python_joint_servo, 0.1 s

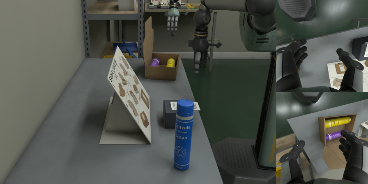R joints 120 54 -111 102 -69 35 54, 528 -217 205, -1 44 -90, -1 90 44, 99, tips 0 -59 145, 23 58 147, 0 58 147, -23 58 147. L joints 152 69 -139 137 -83 21 53, 359 343 160, 0 0 -100, 14 99 0, 84, tips 0 52 145, 23 -50 147, 0 -50 147, -23 -51 147. Torso joints 653. Base. Camera 391 1701 624, 17 -90 -40, -98 -18 -1
right.servo_j([2.095, 0.947, -1.930, 1.782, -1.206, 0.615, 0.936])
right.gripper.move(0.099)
right.move_thumb(0.000, -0.059, 0.145)
right.move_index(0.023, 0.058, 0.147)
right.move_middle(0.000, 0.058, 0.147)
right.move_ring(-0.023, 0.058, 0.147)
left.servo_j([2.657, 1.198, -2.427, 2.394, -1.453, 0.362, 0.916])
left.gripper.move(0.084)
left.move_thumb(0.000, 0.052, 0.145)
left.move_index(0.023, -0.050, 0.147)
left.move_middle(0.000, -0.050, 0.147)
left.move_ring(-0.023, -0.051, 0.147)
torso.move(0.653)
base.move(0.000, 0.000, 0.000)

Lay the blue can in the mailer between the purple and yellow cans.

right.servo_j([2.094, 0.947, -1.930, 1.781, -1.206, 0.615, 0.936])
left.servo_j([2.643, 1.176, -2.411, 2.379, -1.443, 0.268, 0.965])
left.move_middle(0.000, -0.051, 0.147)
